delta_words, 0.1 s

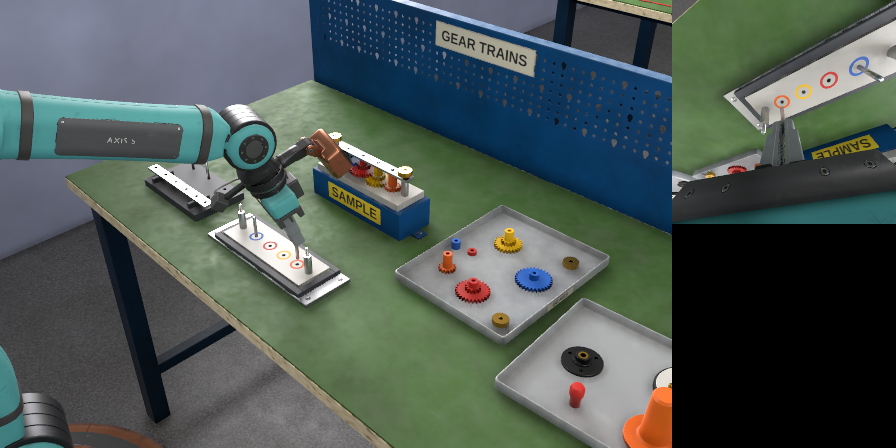R -104 751 1068, 28 95 14, -46 0 89, 4. Camera 834, -3 56 83, 100 5 0

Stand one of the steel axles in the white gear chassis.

R left 1 down 1 close 4
